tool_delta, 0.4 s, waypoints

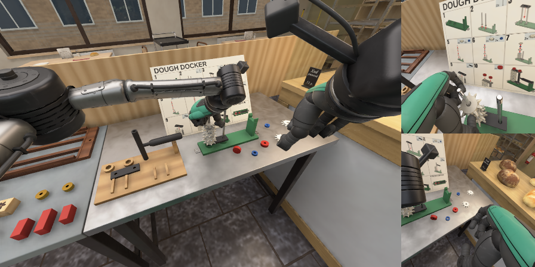R 156 191 212, -21 97 15, 63 1 78, 19, tips 17 23 106, 17 70 108, 7 43 74, -10 40 66, -22 40 59. L 16 297 415, 19 94 27, 82 -1 -57, 30, tips 15 -16 107, 16 -78 108, 7 -44 71, -10 -41 61, -22 -40 55. Base. Head 10 24. Camera 418, -3 64 77, 100 5 0

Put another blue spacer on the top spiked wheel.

R500500500500500500501t500500500m500500500r500500500l500500500 L491494477500500500501t500500500i500500500m500500502r500500503l501501503 B500500500 E499500
